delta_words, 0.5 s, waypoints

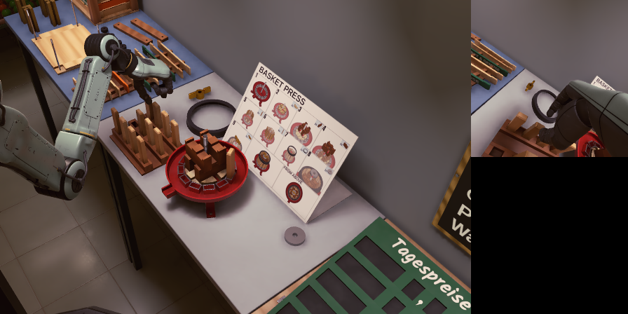R -231 952 1174, 3 100 1, 85 -4 53, 15, tips 20 32 148, 20 81 150, 8 52 90, -13 49 79. Base. Camera 1103, 0 72 70, 100 0 0

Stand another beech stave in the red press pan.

R left 3 down 6 away 3 tipaway 0 close 1t500500500i500500500m500500500r500500500 B500500500
